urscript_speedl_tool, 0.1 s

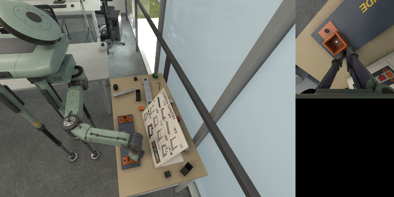R -35 900 284, 0 100 0, 45 0 89, 9. Base. Camera 939, 3 76 65, 100 -4 0

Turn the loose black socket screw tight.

speedl(in_tool([-0.003, 0.002, 0.000, -0.01, -0.01, 0.15]), a=5)
rq_move(255)
set_base([0.000, 0.000, 0.00])
